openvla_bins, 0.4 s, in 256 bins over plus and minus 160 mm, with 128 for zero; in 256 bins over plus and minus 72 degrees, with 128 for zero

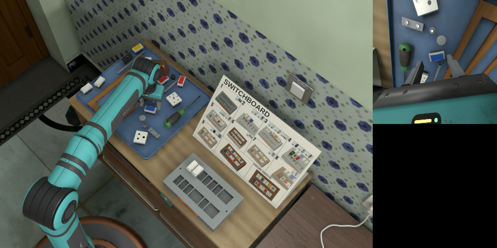R -140 -76 1657, 1 48 88, -97 -20 12, 59. Camera 1500, 0 -47 -88

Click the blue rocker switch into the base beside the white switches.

128 128 129 128 128 128 136
